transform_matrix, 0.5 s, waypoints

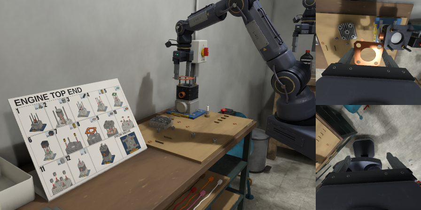R 340 -125 1209, 0 0 -100, 0 -100 0, 110. L 458 474 1087, 3 2 -100, 55 -83 0, 85. Base. Camera -724 959 1298, 92 -28 -27, -29 -96 0
right matrix: 1.000 0.000 -0.002 0.340 0.000 -1.000 -0.001 -0.125 -0.002 0.001 -1.000 1.209; gripper: 0.110
left matrix: 0.832 0.554 0.031 0.458 0.554 -0.832 0.019 0.474 0.037 0.001 -0.999 1.087; gripper: 0.085
base: 0.000 0.000 0.000

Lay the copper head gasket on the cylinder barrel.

right matrix: 1.000 -0.001 -0.003 0.341 -0.001 -1.000 -0.001 -0.125 -0.003 0.001 -1.000 1.209
left matrix: 0.807 0.591 0.003 0.551 0.591 -0.807 0.007 0.414 0.007 -0.004 -1.000 1.099; gripper: 0.073
base: 0.000 0.000 -0.001
